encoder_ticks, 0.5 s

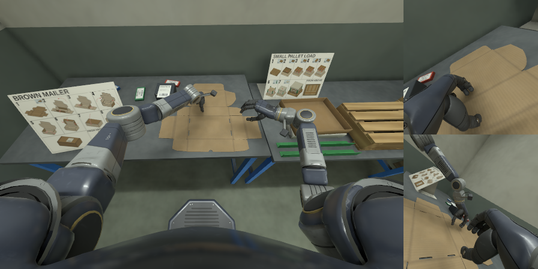R joints 60 38 -53 70 103 -71 -78, 553 -223 130, 32 55 -77, 43 64 63, 38, tips 15 19 124, 21 72 125, 4 72 126, -12 72 122, -27 74 109. L joints 0 69 -88 34 53 -38 53, 706 -6 34, 3 -19 -98, -100 0 -3, 53, tips 15 -15 124, 23 -84 126, 6 -82 125, -10 -40 65, -21 -39 58. Torso joints 581. Base. Head 0 57. Camera 104 -1 649, 54 0 -84, 0 -100 0
2731,2481,1441,2849,3224,1246,1159,38,15,19,124,21,72,125,4,72,126,-12,72,122,-27,74,109,2053,2831,1047,2439,2650,1615,2652,53,15,-15,124,23,-84,126,6,-82,125,-10,-40,65,-21,-39,58,581,0,0,2048,2047,2700

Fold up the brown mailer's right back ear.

2507,2564,1529,2482,3348,1215,892,27,15,24,124,21,70,125,4,70,125,-12,70,122,-27,73,109,2018,2803,1061,2367,2659,1659,2621,62,15,-9,124,24,-85,126,6,-86,125,-10,-40,66,-21,-39,60,581,0,0,2048,2047,2699
